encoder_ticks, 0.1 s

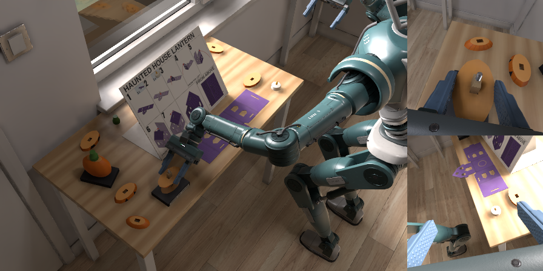R joints 51 41 -24 130 -79 84 -8, 345 -70 281, 5 80 -60, 99 -10 -5, 110. L joints 50 82 -67 86 -148 86 108, 373 706 81, -7 82 -58, 100 7 -2, 50. Torso joints 311. Base. Camera -186 1181 1139, 43 -49 -76, -75 -66 1
2626,2512,1778,3522,1148,3006,1961,110,2613,2984,1282,3029,361,3030,3277,50,311,0,0,2048

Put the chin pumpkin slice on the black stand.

2626,2512,1778,3522,1148,3006,1961,110,2591,2968,1271,3010,352,3008,3303,45,311,0,0,2048
